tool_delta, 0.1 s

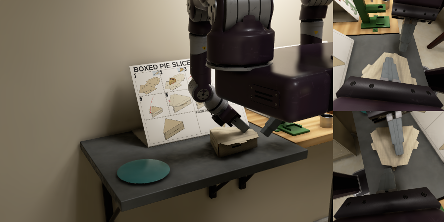R 310 464 1167, -65 75 -13, -24 -5 97, 0. L 240 454 1187, 67 69 26, 25 13 -96, 0. Base. Camera 522, -1 31 95, 100 5 0

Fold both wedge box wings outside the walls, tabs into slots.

R542479512504505487500 L495503504499499499500 B500500500
